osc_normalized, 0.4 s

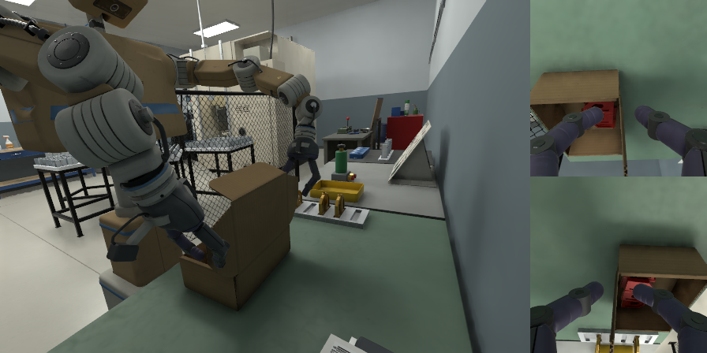R 539 -177 159, -1 43 -91, -100 -1 0, 27, tips 0 -22 146, 0 21 146. L 537 173 159, 0 -42 -91, 100 0 0, 29, tips 0 24 146, 0 -22 146. Base. Camera 811 -405 377, -53 81 -26, 85 53 -8

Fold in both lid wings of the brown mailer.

[0.000, 0.052, -0.024, 0.000, 0.000, 0.000, 0.52, 0.000, 0.000, 0.000, 0.000, 0.000, 0.000, 0.002, -0.056, -0.022, -0.001, -0.004, 0.006, 0.53, 0.000, 0.000, 0.000, 0.000, 0.000, 0.000, 0.000, 0.000, 0.000]
